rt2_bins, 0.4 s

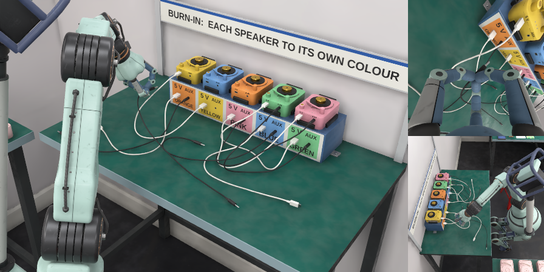R 493 243 116, 48 -15 -87, 16 -95 25, 1, tips 0 -9 133, 6 3 131, -8 5 133. Base. Camera -481 -704 828, 67 50 -54, 60 -80 1

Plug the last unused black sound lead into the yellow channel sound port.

0 154 116 127 127 123 93 255 128 128 128 128 128 128 128 128 128 128 128 128
